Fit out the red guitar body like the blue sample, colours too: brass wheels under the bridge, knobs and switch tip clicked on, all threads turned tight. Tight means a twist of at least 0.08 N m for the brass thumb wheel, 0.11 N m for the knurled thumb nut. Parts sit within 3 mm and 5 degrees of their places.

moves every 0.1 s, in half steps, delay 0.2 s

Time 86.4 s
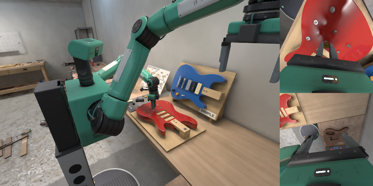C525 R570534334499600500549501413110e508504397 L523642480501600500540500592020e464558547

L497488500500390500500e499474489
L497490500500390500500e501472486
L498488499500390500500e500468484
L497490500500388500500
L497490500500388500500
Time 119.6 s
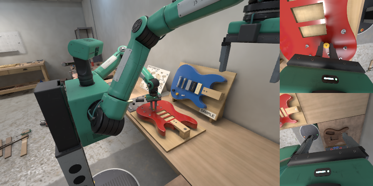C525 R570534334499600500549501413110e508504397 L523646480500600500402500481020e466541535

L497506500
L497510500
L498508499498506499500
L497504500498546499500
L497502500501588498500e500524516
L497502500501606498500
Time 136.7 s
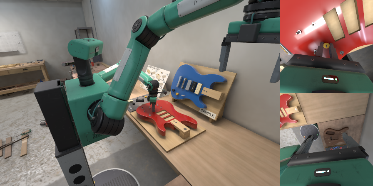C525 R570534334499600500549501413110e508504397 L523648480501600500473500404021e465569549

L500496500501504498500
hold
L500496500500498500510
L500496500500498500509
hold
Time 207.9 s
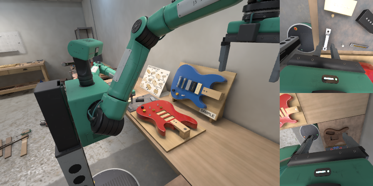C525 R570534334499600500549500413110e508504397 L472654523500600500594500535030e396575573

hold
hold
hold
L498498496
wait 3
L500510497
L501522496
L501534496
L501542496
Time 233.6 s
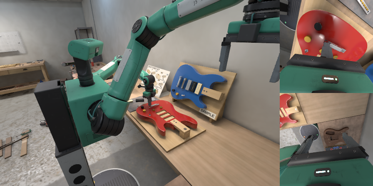C525 R570534334499600500549501413110e508504397 L516641490500600500560500580000e454562555

L498500499501390498500
L498498499500390500500
L497498500500390500500
L497498500500390500500e503478490
L498498499500390500500
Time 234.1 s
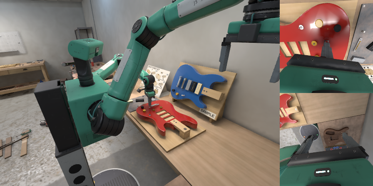C525 R570534334499600500549501413110e508504397 L516641490501600500462500592000e454558554

L498498499500390500500
L497498500500390500500
L497498500500390500500e505480488
L497500500500398500500
L497506500500436500500
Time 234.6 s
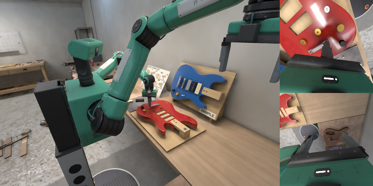C525 R570534334499600500549501413110e508504397 L516641490501600500401501515000e454552552

L498514499500484500500
L498512499500542500500
L497506500500588500500
L497506500500608500500e502522507
L497506500500612500500
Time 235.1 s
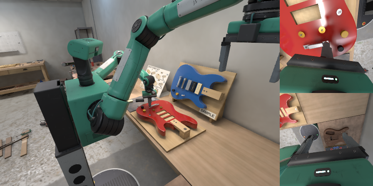C525 R570534334499600500549501413110e508504397 L516643490501600500400501498000e455551550

L498506499500612500500
L498506499500612500500
L500506500500612500500e501522508
L500506500500612500500
L500506500500612500500
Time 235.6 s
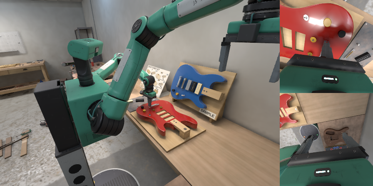C525 R570534334499600500549500413110e508504397 L516643490501600500447500585000e455556553

L500506500498612499500e503524505
L500506500498612499500
L500506500500614500500
L498506499500614500500e502518504
L498506499498612499500
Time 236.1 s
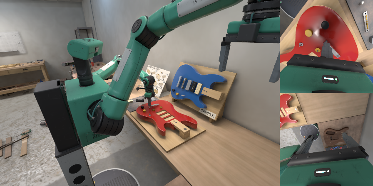C525 R570534334499600500549501413110e508504397 L516643490501600500545499589000e454561555

L498506499498612499500
L498506499500612500500e503518503
L500506497500612500500
L500506497500612500500
L500506497500612500500e503516503
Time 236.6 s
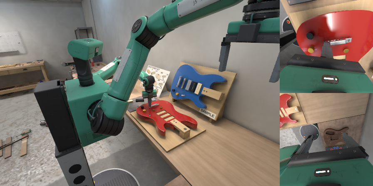C525 R570534334499600500549500413110e508504397 L516643490501600501600499507000e454564556

L498506499500612500500
L498506499499612502500
L498506499499612502500e500512503
L498506499500612500500
L498506499500612500500
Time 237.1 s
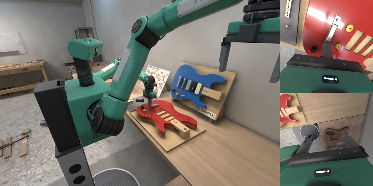C525 R570534334499600500549501413110e508504397 L516643490500600500558500418000e454568557

L498506499500612500500e504518501
L498506499500606500500
L498506499500568500500
hold
hold
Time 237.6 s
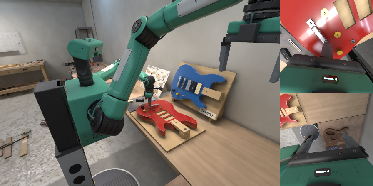C525 R570534334499600500549501413110e508504397 L516643490501600501465501406000e454570557

hold
L498498499
L498492499500494500500
L497490500498456499500e500490497
L497492500498414499500e500488497
L497496500500394500500e500486497
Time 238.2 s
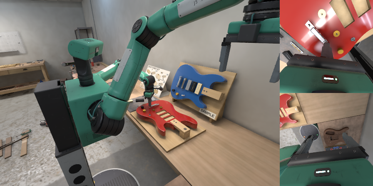C525 R570534334499600500549501413110e508504397 L516642490501600500467501406000e454570557

L498498499500390500500
L498498499500390500500
L497498500500390500500e504492495
L497500500500390500500
L498500499500390500500e503490497
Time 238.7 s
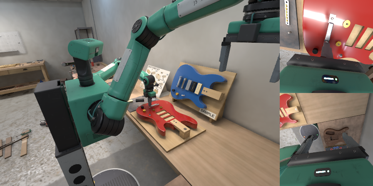C525 R570534334499600500549501413110e508504397 L516642490501600500560500420000e454567557

L498498499500390500500
L498498499500390500500e501486496
L497500500501390498500
L497498500501390498500
L497498500500390500500e501486496
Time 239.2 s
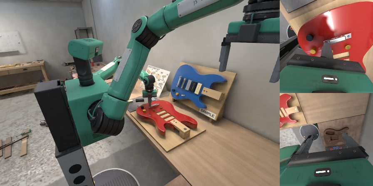C525 R570534334499600500549501413110e508504397 L516642490500600500599500511000e454564556

L497498500500390500500
L498498499500390500500
L498500499500390500500e502486494
L498498499500390500500
L498496499501390498500
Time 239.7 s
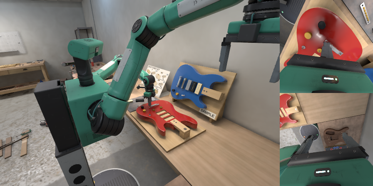C525 R570534334499600500549501413110e508504397 L516642490500600500542500591000e454560555

L497498500501390498500e502482491
L497500500500390500500
L497498500500392500500
L498498499500390500500e503480490
L498498499500390500500
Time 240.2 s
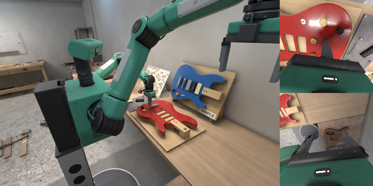C525 R570534334499600500549501413110e508504397 L516642490500600500444500583000e454555552

L498498499500390500500
L497498500500390500500e504478485
L497500500500398500500
L497508500500436500500
L498514499500484500500
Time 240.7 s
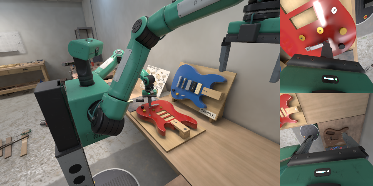C525 R570534334499600500549500413110e508504397 L516642490501600500400501495000e455549549

L497510500500542500500
L497506500500588500500
L497508500500608500500e504528511
L497508500500612500500e502524510
L497508500500612500500e502526510
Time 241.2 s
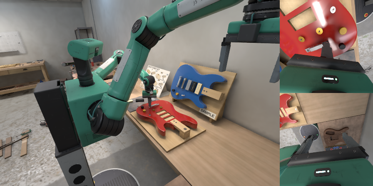C525 R570534334499600500549501413110e508504397 L516643490501600500402501518000e455550550

L498508499500612500500e502528510
L500508500500612500500e502526510
L500508500500612500500e502526510
L500508500500612500500e502526510
L500508500500614500500e500524510
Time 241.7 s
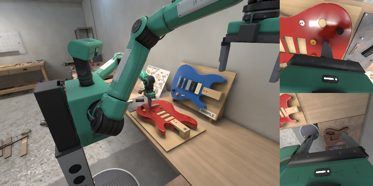C525 R570534334499600500549500413110e508504397 L516643490501600500465500594000e455555552

L500508500498612499500e499522507
L500508500498612499500
L500508500500612500500
L500508500500612500500
L500508497500612500500e503520505
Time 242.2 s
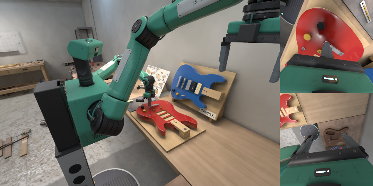C525 R570534334499600500549500413110e508504397 L516643490501600500562499578000e454560554

L500508497500614500500e502514504
L500508497500614500500e502518504
L500508497499612502500e499518507
L500508497499612502500e503522505
L500508497498612499500e502520504
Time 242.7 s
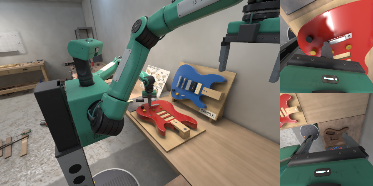C525 R570534334499600500549500413110e508504397 L516643490501600501599499486000e454563555

L498508499498612499500e499516504
L498508499500612500500
L498508499500614500500
L498508499500614500500
L498508499500612500500e506516499
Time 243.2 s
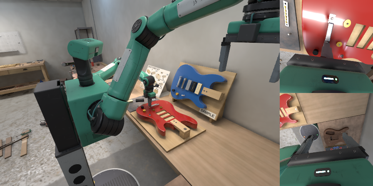C525 R570534334499600500549501413110e508504397 L516643490501600500540500408000e454566556

L498508499500604500500e502508501
L498508499500566500500
L498508499500526500500
hold
hold
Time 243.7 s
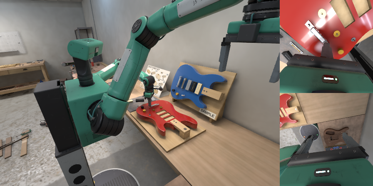C525 R570534334499600500549501413110e508504397 L516643490501600500462501408000e454569557

L498500499
L498492499500494500500
L498490499500456500500
L496492499500414500500
L496496499500394500500e498488499
L497498500500390500500
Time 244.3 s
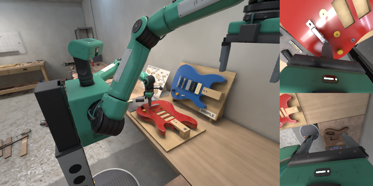C525 R570534334499600500549501413110e508504397 L516642490501600500474500403000e454568557

L500500500500390500500
L498500499500390500500e503490497
L498498499500390500500
L498498499501390498500
L497500500501390498500e501488496
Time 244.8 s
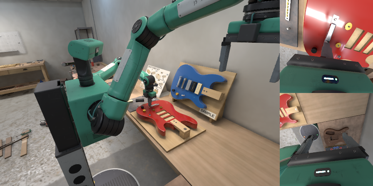C525 R570534334499600500549501413110e508504397 L516642490500600500568500427000e454565556

L497498500500390500500
L497498500498390499500e502488494
L497498500500390500500
L498498499500390500500e502484494
L498500499500390500500
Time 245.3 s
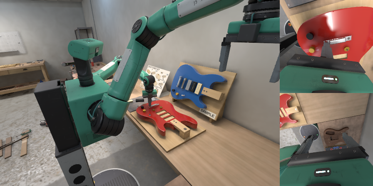C525 R570534334499600500549501413110e508504397 L516642490501600500598499521000e454562555

L497498500500390500500
L497498500501390498500e501480493
L498498499501390498500
L498498499500390500500
L497498500500390500500e502482491
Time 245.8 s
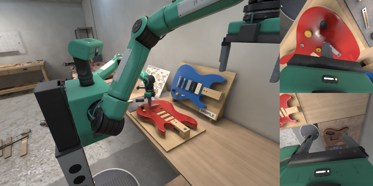C525 R570534334499600500549501413110e508504397 L516642490501600500532500595000e454557553

L497500500500390500500
L498498499500390500500
L498498499500390500500e505480488
L497498500500392500500
L497498500500392500500
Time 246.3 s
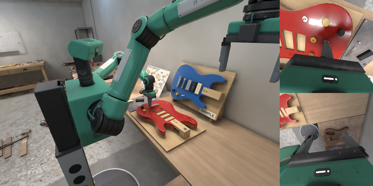C525 R570534334499600500549501413110e508504397 L516642490501600500435500576000e455552551

L497500500500390500500e506476484
L498500499500396500500
L498506499500436500500
L498512499500486500500
L497510500500542500500
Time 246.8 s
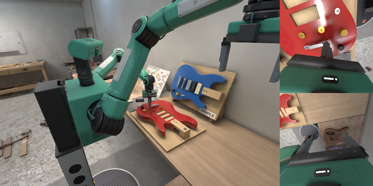C525 R570534334499600500549501413110e508504397 L516642490501600500401501486000e455545547

L497508500500586500500
L497508500500608500500
L499508502500612500500e501526511
L499508502500612500500
L499508502500612500500
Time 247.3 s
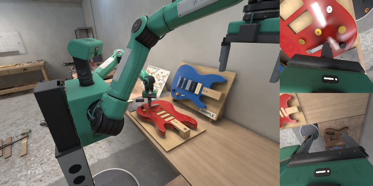C525 R570534334499600500549501413110e508504397 L516643490501600500404501528000e455549549

L499508502500612500500
L500508500500612500500e502526510
L500508500500612500500e502526510
L500508500498612499500e501524508
L500508500498614499500e502524507
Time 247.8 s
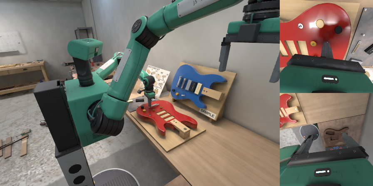C525 R570534334499600500549500413110e508504397 L516643490500600501475500597000e455554552

L500508500500614500500e502524507
L501508498500612500500e501522508
L501508498500612500500e502524507
L501508498498612499500e503524505
L500508497498612499500e501520506
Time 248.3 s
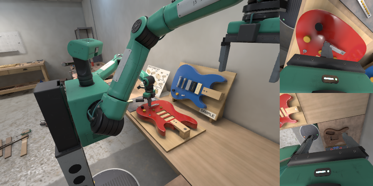C525 R570534334499600500549501413110e508504397 L516643490500600501570499571000e455559554

L500508497500612500500e505524504
L500508497500612500500e505524504
L500508497499612502500e503522505
L500508497499614502500e501518506
L498508496498612499500e500516503
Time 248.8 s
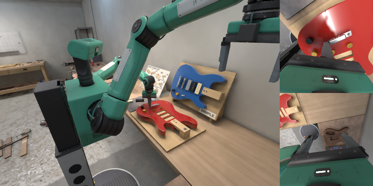C525 R570534334499600500549500413110e508504397 L516643491501600501597499477000e454563555

L498508496498612499500e503520503
L497508497500612500500e502518504
L497508497500612500500e503518503
L497508497499612502500e503520503
L497508497499606502500e503518503
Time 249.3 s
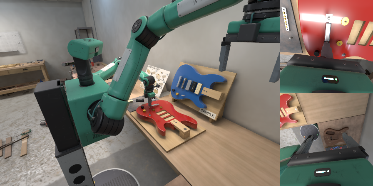C525 R570534334499600500549500413110e508504397 L516643490501600500530500405000e454566556

L497508497500568500500
hold
hold
hold
L496500499
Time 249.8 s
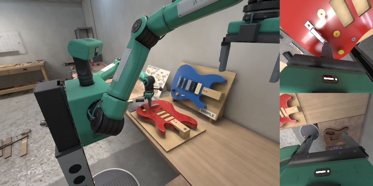C525 R570534334499600500549501413110e508504397 L516643490501600500461501408000e454568557

L496492499500494500500
L497492500500456500500
L498494499500414500500e503492497
L498498499500394500500
L498498499500390500500e500486497
L497498500498390499500
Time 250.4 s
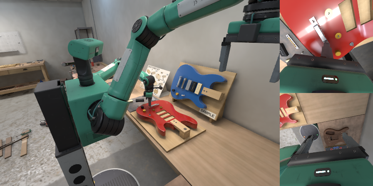C525 R570534334499600500549501413110e508504397 L516642490501600500493500400000e454567557

L497498500500390500500
L497498500500390500500e505490494
L498498499500390500500
L498498499500390500500e502486494
L497500500500390500500
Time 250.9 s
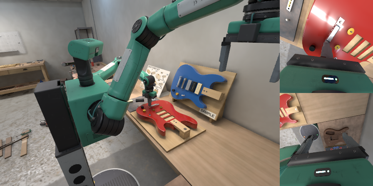C525 R570534334499600500549500413110e508504397 L516642490500600500582500442000e454563556

L497498500501390498500
L498498499501390498500e502484494
L498500499500390500500
L498498499500390500500e504484493
L497498500500390500500
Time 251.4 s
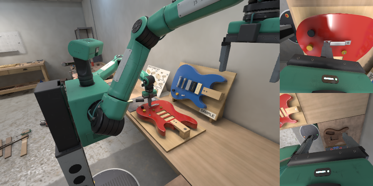C525 R570534334499600500549500413110e508504397 L516642490501600500591499540000e454559554

L497498500500390500500e502482491
L497498500500390500500
L498498499501390498500
L498500499501390498500e503480490
L497500500500390500500
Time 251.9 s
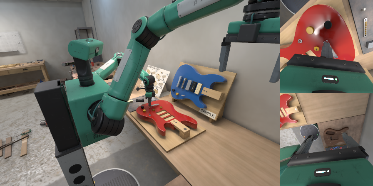C525 R570534334499600500549500413110e508504397 L516642490500600500512500599000e454555552

L498498499500392500500
L498498499500390500500e506478487
L498498499500390500500
L497498500500390500500
L497498500500390500500e504474483
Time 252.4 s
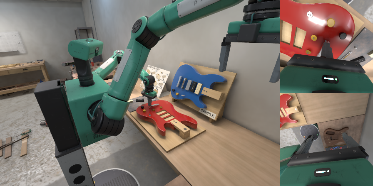C525 R570534334499600500549501413110e508504397 L516642490501600500421500562000e455549549

L497500500500398500500
L498506499500436500500
L498514499500484500500
L497510500500542500500
L499508502500586500500
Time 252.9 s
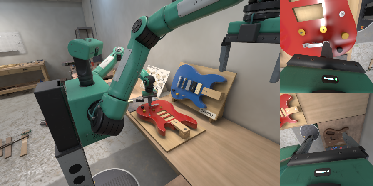C525 R570534334499600500549501413110e508504397 L516643490501600500403501478000e456543545

L499508502500606500500e501530514
L499510502500610500500e501530514
L499510502500610500500e503534515
L499510502500610500500e501530514
L500510500498612499500e501528511
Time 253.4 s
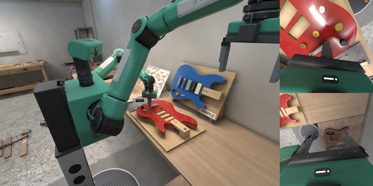C525 R570534334499600500549501413110e508504397 L516643490501600500411500546000e456548548

L500510500498612499500
L500510500500610500500
L500510500500610500500
L501510498498610499500e502526510
L501510498498610499500e502520507
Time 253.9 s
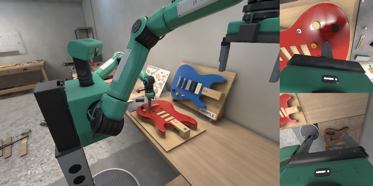C525 R570534334499600500549500413110e508504397 L516643490500600500492500600000e455554551

L501510498500612500500
L501510498500612500500
L500510497498610499500
L500510497498610499500e505524504
L500510497500610500500e506520502
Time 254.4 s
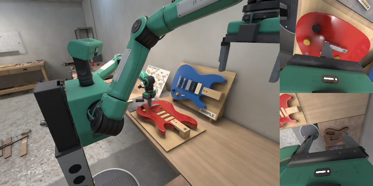C525 R570534334499600500549500413110e508504397 L516643491500600501580499559000e455558554

L500510497499610502500e505520504
L498510496499610502500e501518506
L498510496500610500500e501518506
L497510497500610500500e501520506
L494508501499604502500
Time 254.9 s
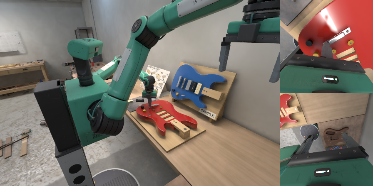C525 R570534334499600500549501413110e508504397 L516643490501600500593499464000e455562555

L495502503500566500500
L496494505500522500500
L497492503500482500500
L497494500500454500500
L497498497500442500500
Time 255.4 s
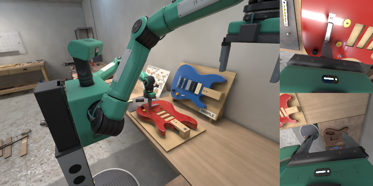C525 R570534334499600500549501413110e508504397 L516643490501600500550499413000e454565556

L497498497500444500500e505490494
L495500496500464500500
L492500494
L494500495
hold
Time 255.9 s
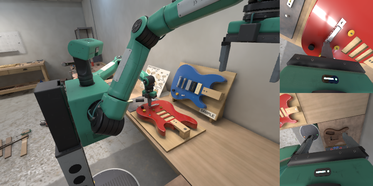C525 R570534334499600500549501413110e508504397 L516643490501600500581499442000e454562555

hold
L498500499500500500523
hold
hold
hold
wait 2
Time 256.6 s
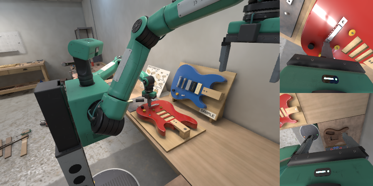C525 R570534334499600500549501413110e508504397 L515643489500600500582499442000e454563555

hold
hold
hold
L497504497501500498500
L497508497
L498512499
